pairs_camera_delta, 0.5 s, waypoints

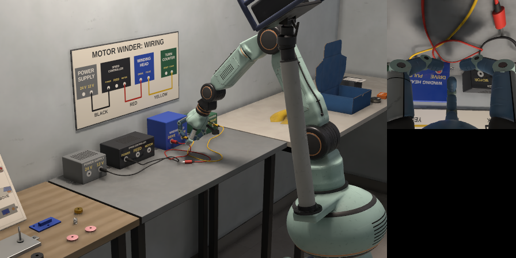R -26 44 2289, -40 74 53, -83 -5 -56, 30, tips 0 -23 133, 20 11 133, -20 12 132. Base. Camera 1616, 0 -95 -31

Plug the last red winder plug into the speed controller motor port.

position x=+10 y=+14 z=-45 rotation rx=+3.8 ry=-28.8 rz=-18.4 grip=+1 thumb thumb_x=+0 thumb_y=+0 thumb_z=+0 index index_x=+0 index_y=+1 index_z=-1 middle middle_x=+0 middle_y=+0 middle_z=+0 | base forward=+0 left=+0 turn_left=+0.0
